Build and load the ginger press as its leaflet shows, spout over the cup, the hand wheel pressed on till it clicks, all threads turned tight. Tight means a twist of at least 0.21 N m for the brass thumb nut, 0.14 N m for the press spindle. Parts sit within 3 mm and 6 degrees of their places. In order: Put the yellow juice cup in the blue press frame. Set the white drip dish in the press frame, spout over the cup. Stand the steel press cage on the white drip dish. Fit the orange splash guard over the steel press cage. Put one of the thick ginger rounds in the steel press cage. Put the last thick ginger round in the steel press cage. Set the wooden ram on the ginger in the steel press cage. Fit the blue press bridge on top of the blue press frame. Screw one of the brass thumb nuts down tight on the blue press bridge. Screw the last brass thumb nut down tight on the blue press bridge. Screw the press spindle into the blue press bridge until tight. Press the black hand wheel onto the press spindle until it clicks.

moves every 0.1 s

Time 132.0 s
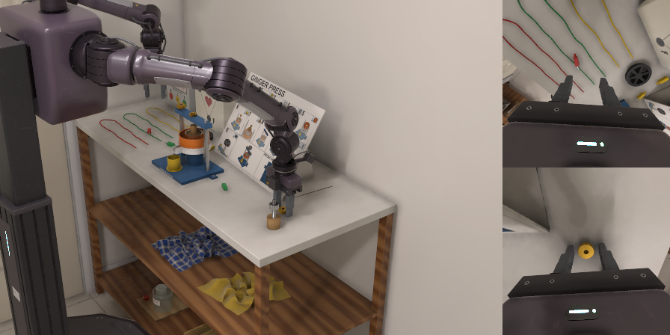C527 R522763702500600500558500418045e481646658 L412729851500600500599500483048e347629832

R498499499500500500460
R499499499500500500460
hold
R499499500500500500470
hold
hold
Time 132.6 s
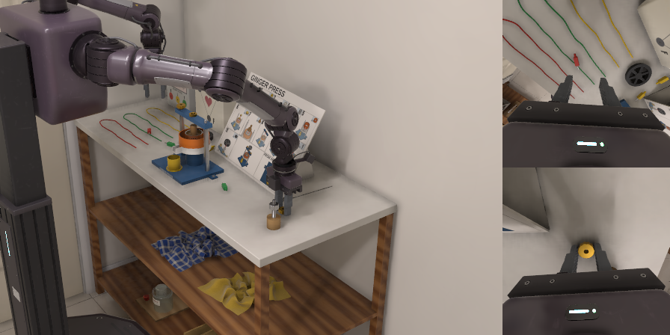C527 R522763702500600500558500418029e481646658 L412729851500600500599500483048e347629832

hold
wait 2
R497485502500497500500
R494470505500493500500e499492491
R487462513500483500500e499486493
R478461520500471500500
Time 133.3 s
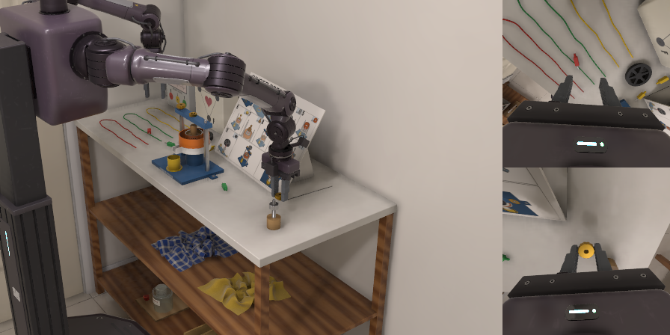C527 R518751706500600501573501431029e481642654 L413729851500600500599500483048e347630832

R473463527500464500500
R471467530500461500500
R470469531500460500500
R470470531500461500500
R469471531500462500500
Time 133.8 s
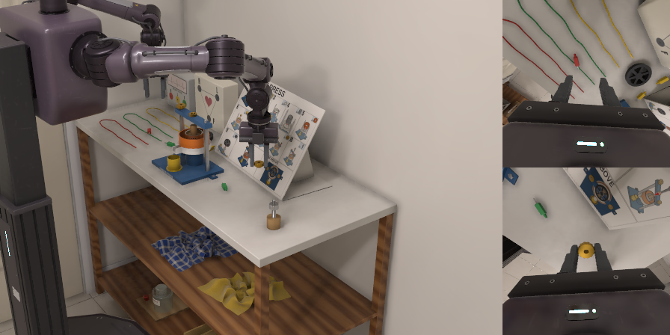C527 R502733723500600501600500499029e481633657 L412729851500600500599500483048e347630832

R468472532500463500500e501481526
R468474532500464500500e500480529
R468474533500464500500e500485529
R468475533500464500500e499486530
R467477534500464500500e496483535
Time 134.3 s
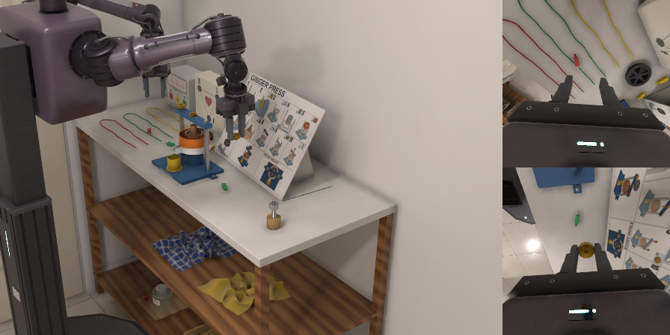C527 R485719742500600500577500564029e481623671 L412729851500600500599500483048e347629832

R467479534500464500500
R466482535500464500500e491483539
R465486536500464500500e488484541
R466489536500465500500e486487541
R471493530500470501500e487492535
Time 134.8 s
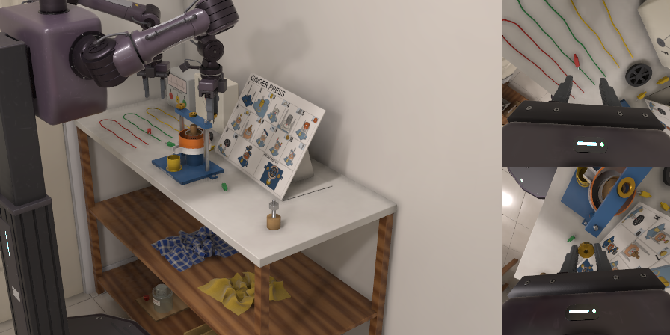C527 R467712762500600500520500598029e476614691 L412729851500600500599500483048e347630832

R478496523501477501500
R487498512501487500500
R496499502
hold
hold
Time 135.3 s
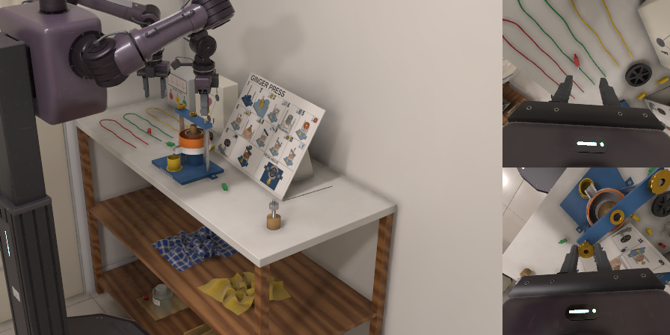C527 R462711767500600500503500600029e473612698 L412729851500600500599500483048e347629832

hold
hold
hold
hold
R501499497
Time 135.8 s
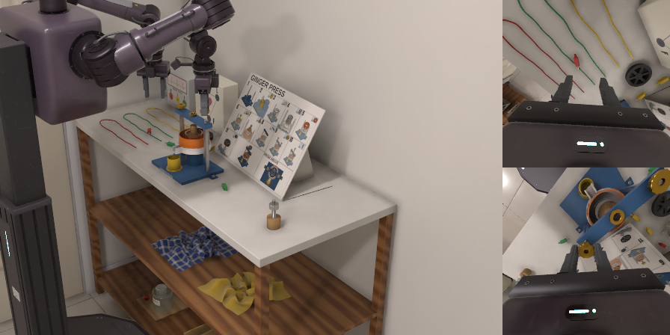C527 R462711767500600500503500600029e473612698 L412729851500600500599500483048e347629832

hold
R501500497
R500500498
hold
hold
R499505499
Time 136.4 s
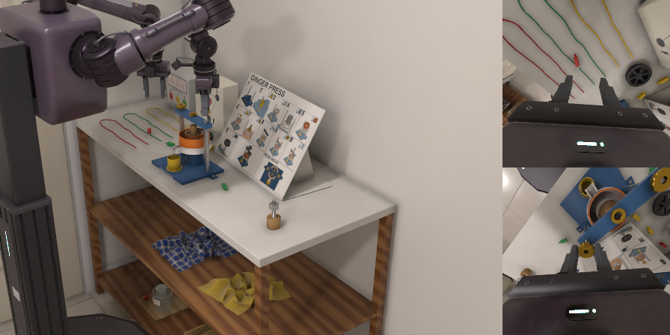C527 R463711766500600500503500600029e473612698 L412729851500600500599500483048e347629832

R499510500
R499511500
R500509499
R500508498
R500506498500504500500
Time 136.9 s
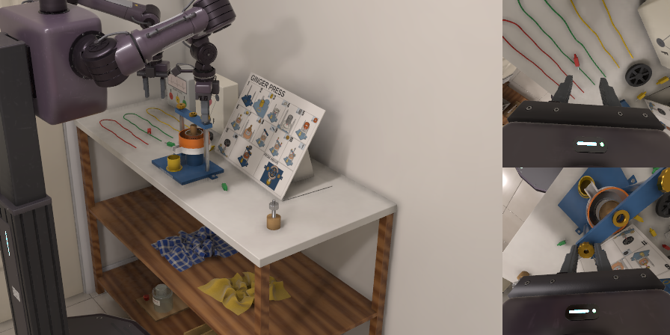C527 R463717767500600500503500600029e474615699 L412729851500600500599500483048e347629832

R500504498500523500500
R499502498500544500500
R499502498500554500500
R499502498500556500500
R499502498500556500500
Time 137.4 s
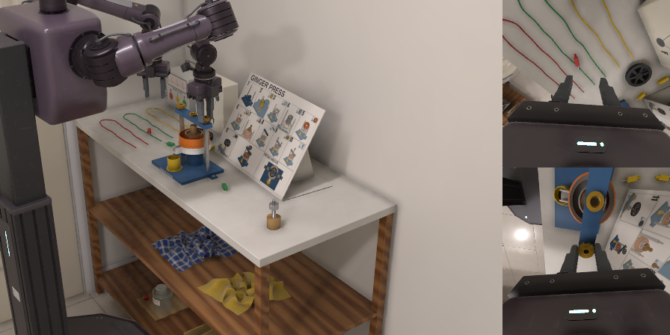C527 R463717767500600500564500577029e476621698 L412729851500600500599500483048e347629832

R499502498500556500500e501505501
R499502498500556500500e499501503
R499502498500556500500e499501503
R499502498500557500500e500503502
R499502498500557500500e500504503
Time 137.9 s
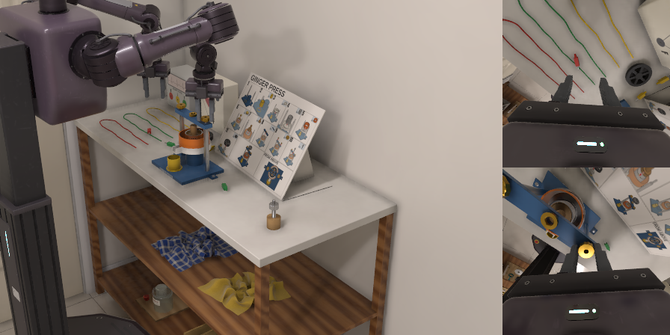C527 R463717767500600500598500482029e476622698 L412729851500600500599500483048e347630832

R499502498500556500500e499501503
R499502499500556500500e499501503
R499502499500556500500e499501503
R499502499500556500500
R499502499500556500500e499502504
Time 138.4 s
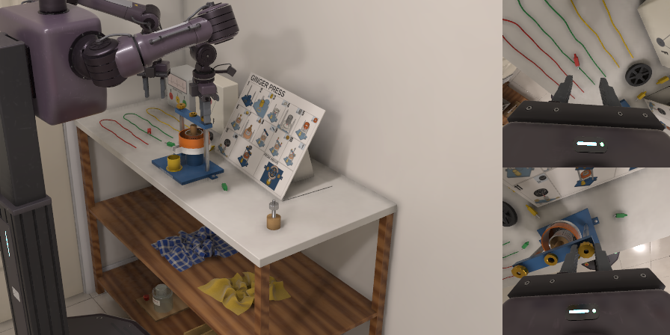C527 R462717767500600500523500403029e476623699 L412729851500600500599500483048e347630832

R499502499500557500500e499501503
R499502499500556500500e498499504
R499502499500556500500
R499502499500556500500e500502502
R499502499500556500500e500502502
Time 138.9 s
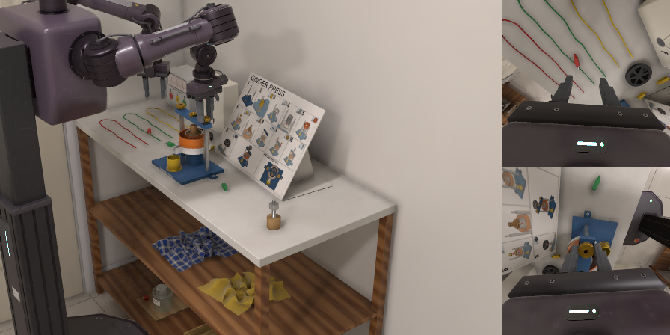C527 R462717767500600500426500432029e476622699 L412729851500600500599500483048e347629832

R499502499500556500500e500503502
R499502498500556500500e500502501
R499502498500556500500e500501501
R499502498500557500500e500501501
R499502498500557500500
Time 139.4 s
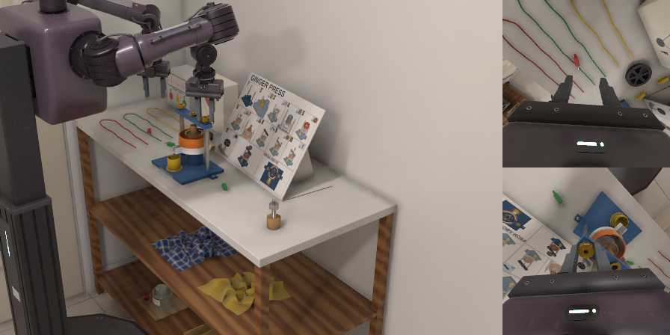C527 R463717767500600500405500531029e476622699 L412729851500600500599500483048e347629832

R499502498500552500500e502510501
R499502498500532500500
R499502498500512500500
hold
hold
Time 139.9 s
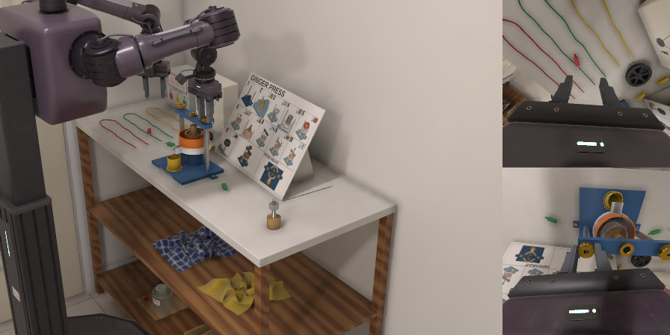C527 R463718767500600500431500573029e477625698 L412729851500600500599500483048e347629832

R499502498500500500510
R499502498500500500509
hold
hold
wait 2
R500499499501496500500
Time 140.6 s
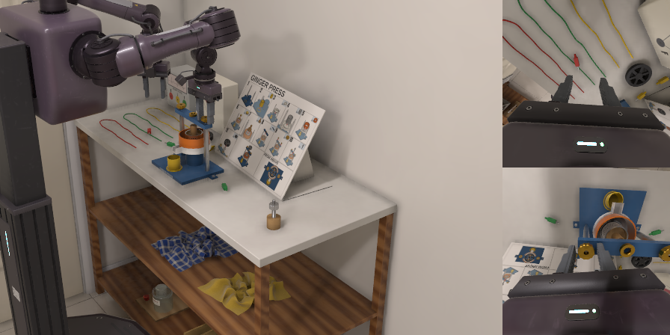C527 R462718767500600500431500573038e477625698 L412729851500600500599500483048e347629832

R500499499501477500500
R500499498500456500500
R499499498500447500500e494488507
R499499499500445500500
R500498499500445500500
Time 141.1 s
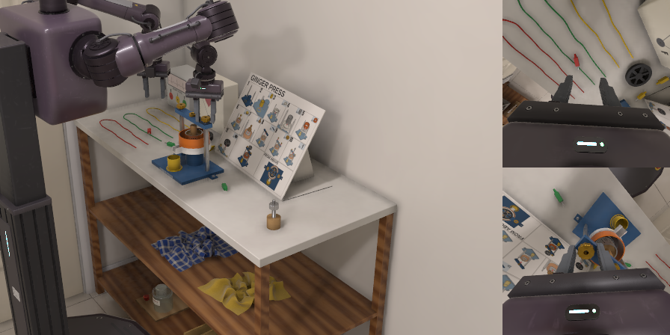C527 R462718767500600500400500505038e475620699 L412729851500600500599500483048e347630832

R500499498500445500500e494487505
R500500498500445500500
R500499498500445500500
R499499499501445500500e492487506
R499499499501445500500
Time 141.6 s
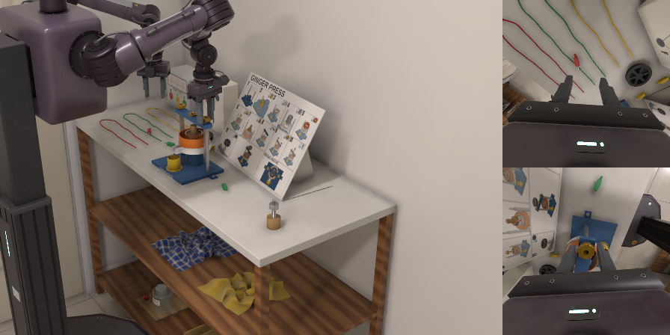C527 R462718767500600500446499416038e472613701 L412729851500600500599500483048e347629832

R500499498500445500500
R500499498500445500500e496496504
R500499499501445500500e500501501
R500499498500445500500e500501502
R500499498500445500500e500503503
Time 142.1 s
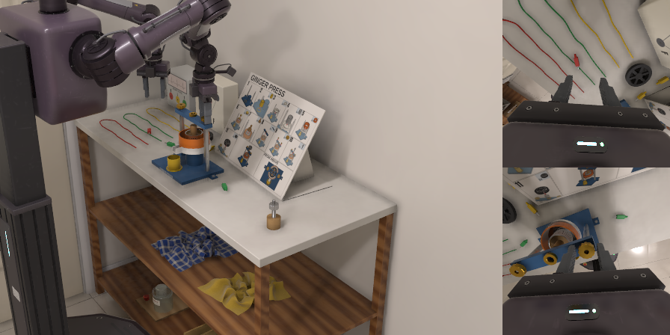C527 R462718767500600500546500411038e470610702 L412729851500600500599500483048e347629832

R500499499500445500500e500502502
R500500499500445500500e500502502
R500499499501446500500e500502501
R499499498500445500500e500501501
R500499498500445500500e500502502
